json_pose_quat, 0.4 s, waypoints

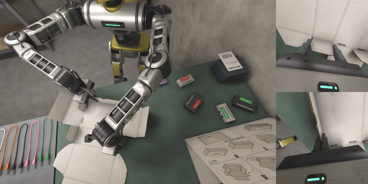R 439 -59 44, 1 21 -98, 100 0 2, 3. L 624 113 41, 11 0 -99, -99 0 -11, 70. Base. Camera 612 254 641, -38 -15 -91, -19 98 -8
{"right": {"position": [0.439, -0.059, 0.044], "rotation": [0.070, -0.701, -0.705, -0.081], "gripper": 0.003}, "left": {"position": [0.624, 0.113, 0.041], "rotation": [0.038, -0.707, 0.705, -0.040], "gripper": 0.070}, "base": [0.000, 0.000, 0.000]}

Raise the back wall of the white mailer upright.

{"right": {"position": [0.440, -0.059, 0.041], "rotation": [0.070, -0.702, -0.704, -0.079], "gripper": 0.000}, "left": {"position": [0.612, 0.115, 0.051], "rotation": [0.131, -0.694, 0.696, -0.130], "gripper": 0.064}}
